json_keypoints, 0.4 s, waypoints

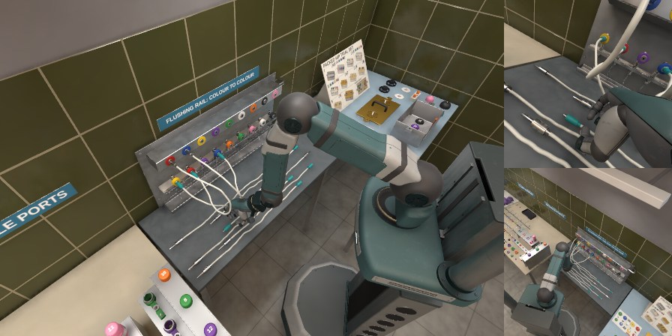R 550 6 35, 13 28 -95, 91 -42 0, 7, tips 18 31 106, 18 62 107, 6 43 74. Base. Camera 335 516 983, 18 -63 -75, -96 -28 1
{"arm": {"points": [534.8, -27.0, 148.8, 537.9, 11.7, 34.5, 562.1, 0.6, 34.5], "thumb": [17.5, 31.2, 106.4], "index": [17.8, 62.4, 107.5], "middle": [6.4, 43.3, 74.1]}, "base": [0.0, 0.0, 0.000]}

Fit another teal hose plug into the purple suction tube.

{"arm": {"points": [541.5, -37.0, 151.9, 545.0, 2.4, 37.8, 569.0, -9.3, 37.7], "thumb": [17.4, 30.3, 106.0], "index": [17.3, 62.4, 107.5], "middle": [5.6, 43.4, 73.8]}}
